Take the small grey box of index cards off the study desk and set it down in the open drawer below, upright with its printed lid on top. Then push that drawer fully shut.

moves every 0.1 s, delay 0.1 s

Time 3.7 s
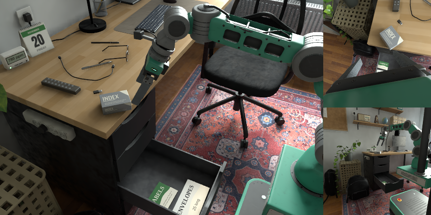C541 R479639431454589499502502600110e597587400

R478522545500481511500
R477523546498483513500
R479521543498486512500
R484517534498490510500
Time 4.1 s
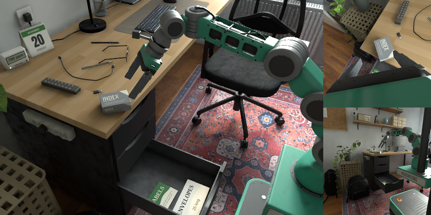C541 R470647448444581486477500597110e588598416

R490511520499494507500
R496506509
hold
hold
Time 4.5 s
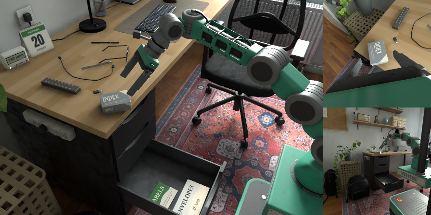C541 R467650455439577481470500595110e582611428

hold
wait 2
R501503499
hold
hold
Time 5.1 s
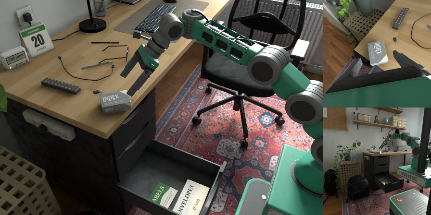C541 R467650455439577481470500595110e582611428

R500503499
R497511498
R494520497
R490529496
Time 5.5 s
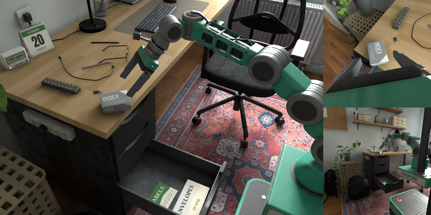C541 R466652455439577481470500595110e583610427

R488532496
R487532495500500500500
R487530495500500500486
R489525496
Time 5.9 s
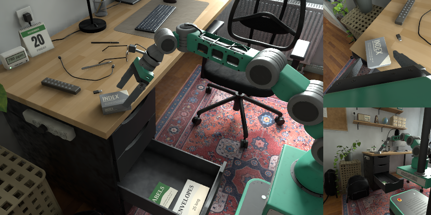C541 R461664453439577480469500595110e581613426

R491519498
R495511499
hold
hold
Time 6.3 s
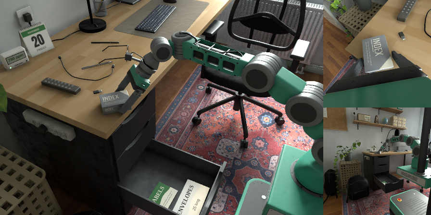C541 R458670452439577481470500595096e578616425

R500501500500500500470
hold
hold
hold
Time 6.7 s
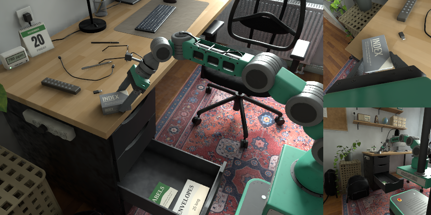C541 R458670452439577481470500595079e578616425

R501499500500500500490
R502490500500500500490
R504480501500500500490
R507472502
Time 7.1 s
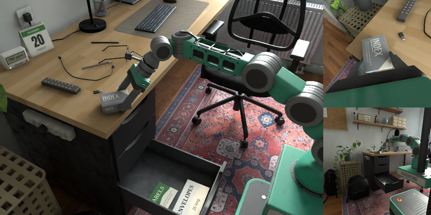C541 R458668452439577481470500595078e578616425

R511473503
R509481502
hold
hold
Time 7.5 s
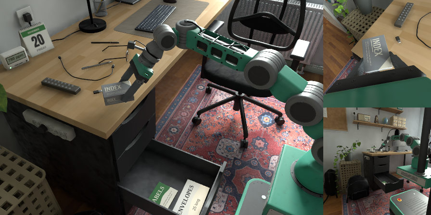C541 R462659453439577481470500595078e580614426

hold
hold
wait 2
R512500498500502501500
R526500496500505501500
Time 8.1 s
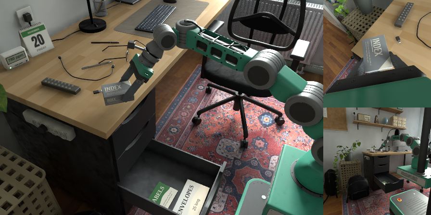C541 R461659453439577481470500595078e580614427

R543499494500507500500e545444469
R553501493500509499500
R560502492500510499500
R563503492500511499500
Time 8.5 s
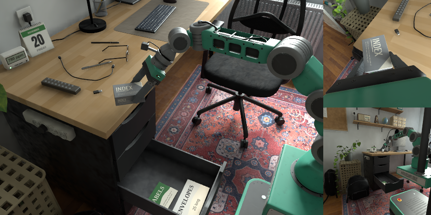C541 R475659452437576485478500597078e594596417

R558513494500512499500
R551526497500513499500
R536542503500513499500
R521554508500513499500
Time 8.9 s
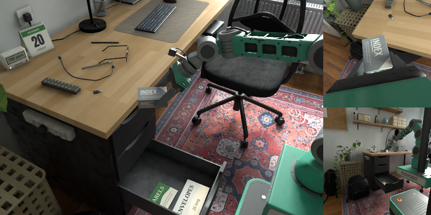C541 R497663450435576496494500600078e612585403

R508562511500513499500
R504563511500513500500
R502563512500513500500
R502563512500512500500
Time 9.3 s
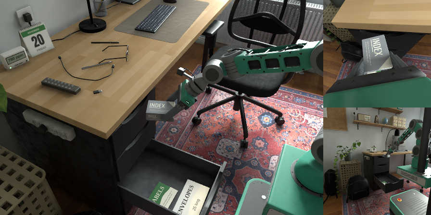C541 R503685453436577507511500599078e611587403

R501563512500512500500
R501563512500512501500
R501563512501512501500
R501563512501513500500
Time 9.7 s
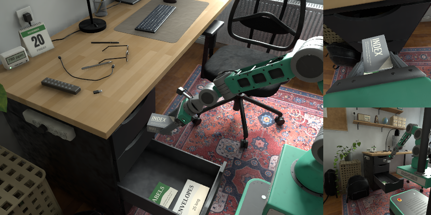C541 R504710458438577516526501596078e602595409

R501564512500513500500
R501563512500513501500
R502563512500512501500
R501563512501512501500
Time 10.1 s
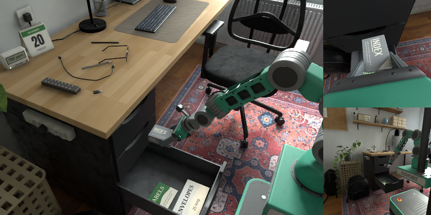C541 R504734462442577527542500591078e591608415

R501563511501512500500
R501564510500512501500
R500564507500510501500
R500565506500507501500e479551507
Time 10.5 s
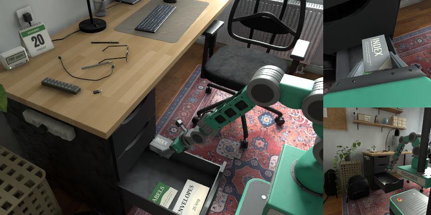C541 R505758467447577536556500583078e580625418

R499564503
R499564502
R498558500
R499550500
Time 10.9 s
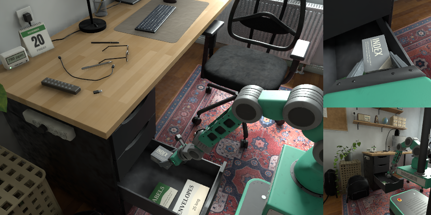C541 R506782469449577539561500580078e573647421

R499538499
R498528499
R497519500
R498515500
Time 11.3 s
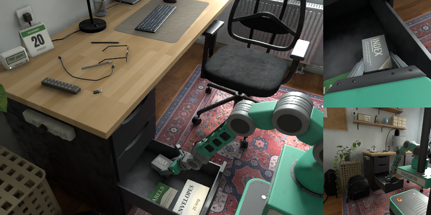C541 R506798468449577539561500580078e573662421

R499510500
hold
hold
R501504499500500500526
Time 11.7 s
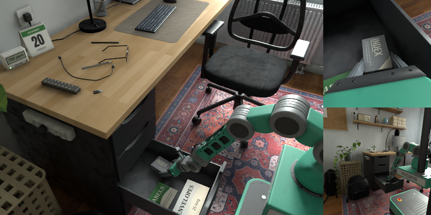C541 R505802469449577539561500580078e573666421

hold
hold
hold
hold
hold
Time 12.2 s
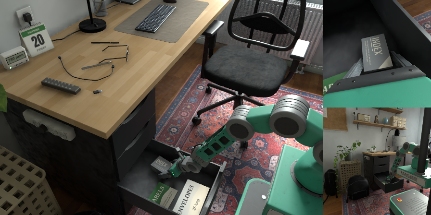C541 R506802468449577539561500580098e573667421

hold
hold
R500500500
R501490500
R503478498500500500460
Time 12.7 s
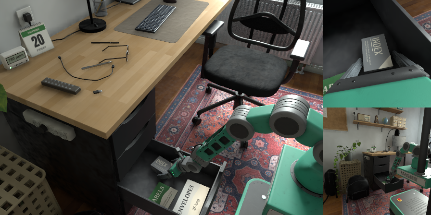C541 R506802468449577539561500580104e573666421

R508462495499500500460
R513453491499500499460
R520448487498499498500
R525449483498499496460
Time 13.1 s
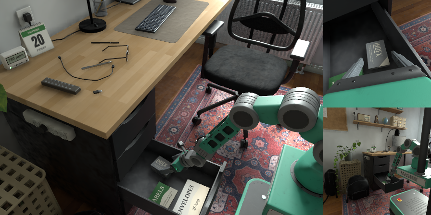C541 R509787466449577538561500580094e573652421

R531453479498499496460
R536459475497499495460
R542469470496499494460
R546479466494498492460
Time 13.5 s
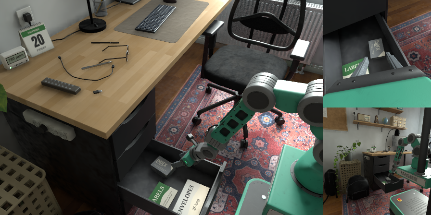C541 R522768458453581535559500580058e579629417

R551489462494498491460
R552495462494498491460
R552499461494498491465
R552499461493498491500
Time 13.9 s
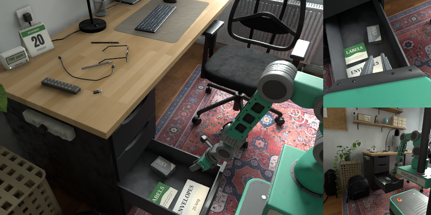C541 R541763444461588528557499582022e586616413

R552499461493498491500
R553499460493498491500
R552502462494497491500
R550507463494497491500
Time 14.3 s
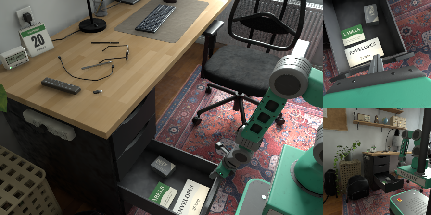C541 R561762429470593520555500584000e592608409

R540522471495498493500
R526537480497499495500
R513548490
R503549497499500499500
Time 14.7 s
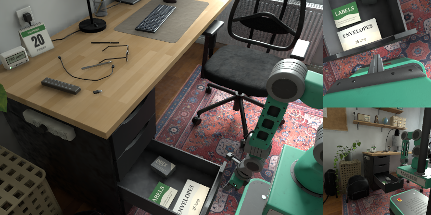C541 R575772419478597514553500585000e591612409

R494538503
R486523507
R480510510
R477504512
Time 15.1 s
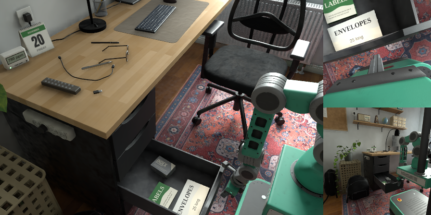C541 R572784420478597513553500585000e584626413

R471501516501500502500
R464501520502499504500
R451501526504499506500
R446500529504499506500
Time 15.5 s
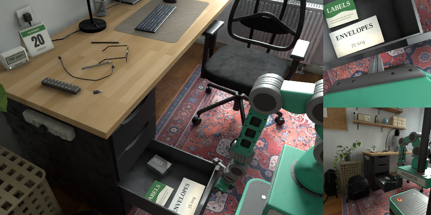C541 R561785426476596515552500585000e582628413

R443500530504499507500
R443500531504499507500
R443500531504499507500
R443500531504499507500
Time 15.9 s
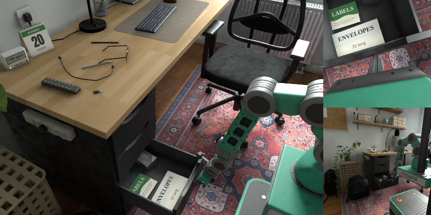C541 R540785437468593519551500586000e579632415

R443500530504499507500
R444500530505499507500
R444501530505498507500
R445501530504498507500
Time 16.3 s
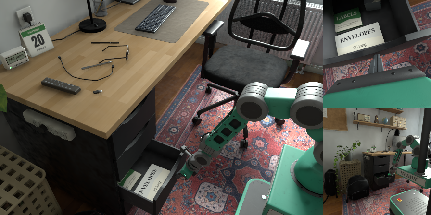C541 R518785448461589523550500587000e575638416

R445501529503499507500
R446501529504499507500
R449501527504499507500
R455501524504499506500
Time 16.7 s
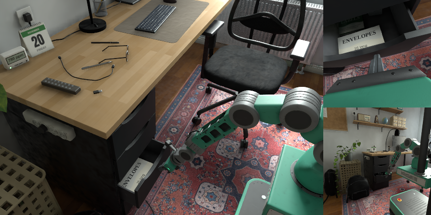C541 R497786459453584526548500588000e572648418

R466501518
R475501513
R482501510500500501500
R484500509
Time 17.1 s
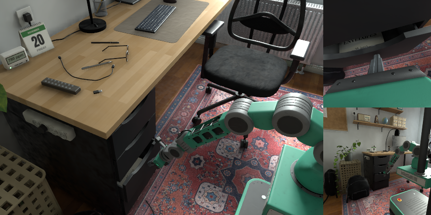C541 R484786466449582528548500588000e569658419

R485500508
R487500507501500501500
R491500505
hold
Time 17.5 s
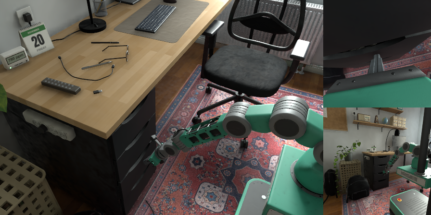C541 R479786469449581528548500588000e569662420

hold
R506500497500500501540
R515498492500500501540
R526496487500500500540
R529493484500500500540
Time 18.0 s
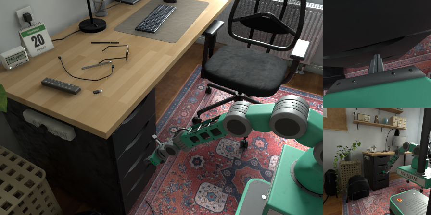C541 R481785468448581528548500588000e569660420

R532487483500500500540
R533483482500500500540
R532480483500500499540
R529482485500500499540
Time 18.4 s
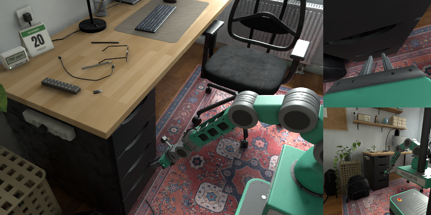C541 R493780461448580528548500588035e572647419

R523486488500500499540
R516492492499500500540
R507497496499500500540
R503500499500500500539
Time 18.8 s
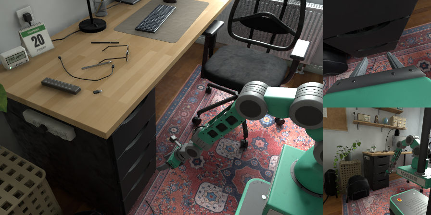C541 R502773457448581528548500588071e575637417

hold
hold
hold
hold
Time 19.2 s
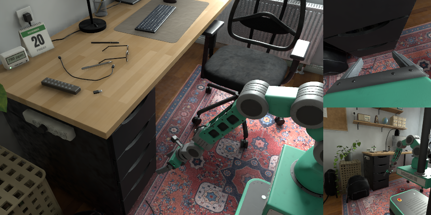C541 R503773456448581528547500588107e575636417

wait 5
R499501501
hold
hold
hold
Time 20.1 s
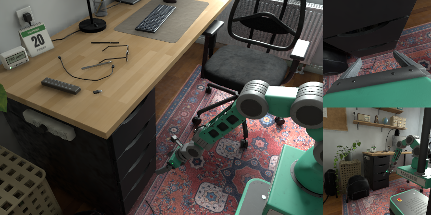C541 R502773457448581528548500588110e575637417

hold
hold
hold
hold
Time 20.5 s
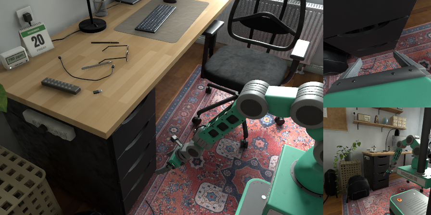C541 R502773457448581528548500588110e575637417

hold
hold
hold
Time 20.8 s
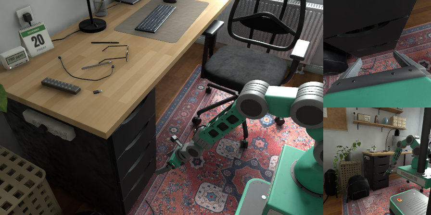C541 R502773457448581528548500588110e575637417

hold
hold
hold
hold
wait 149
done
